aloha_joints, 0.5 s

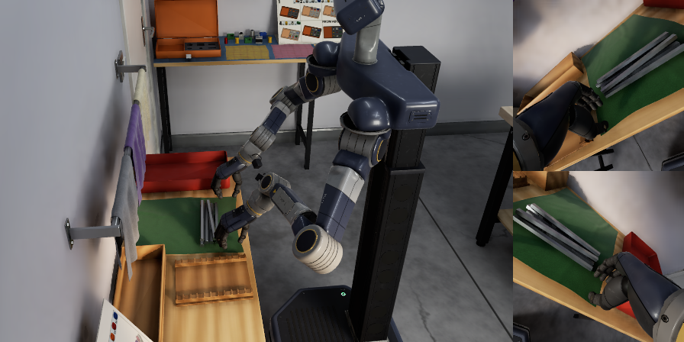R joints 65 51 -119 117 7 -71 72, 408 -139 32, 3 3 -100, 100 0 3, 32, tips 15 23 124, 21 70 126, 4 70 125, -12 71 122, -28 73 109. L joints 50 56 -118 115 8 -75 84, 409 98 30, 4 -3 -100, -100 1 -4, 32, tips 15 -23 124, 21 -71 126, 4 -71 125, -12 -71 122, -27 -73 109. Torso joints 594. Base. Camera 492 1303 1057, -11 -83 -54, -99 12 1
[0.869, 0.975, -2.059, 2.007, 0.145, -1.305, 1.473, 0.34, 0.015, -0.023, 0.124, 0.021, -0.071, 0.126, 0.004, -0.071, 0.125, -0.012, -0.071, 0.122, -0.027, -0.073, 0.109, 1.138, 0.892, -2.073, 2.050, 0.125, -1.233, 1.248, 0.33, 0.015, 0.023, 0.124, 0.021, 0.070, 0.126, 0.004, 0.070, 0.125, -0.012, 0.071, 0.122, -0.028, 0.073, 0.109, 0.594, 0.000, 0.000, 0.000]

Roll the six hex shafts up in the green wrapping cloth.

[0.869, 0.974, -2.059, 2.008, 0.144, -1.306, 1.474, 0.34, 0.015, -0.023, 0.124, 0.021, -0.071, 0.126, 0.004, -0.071, 0.125, -0.012, -0.070, 0.122, -0.027, -0.073, 0.109, 1.140, 0.889, -2.079, 2.046, 0.119, -1.227, 1.250, 0.33, 0.015, 0.023, 0.124, 0.021, 0.069, 0.125, 0.004, 0.070, 0.125, -0.012, 0.071, 0.122, -0.028, 0.072, 0.109, 0.594, 0.000, 0.000, 0.000]
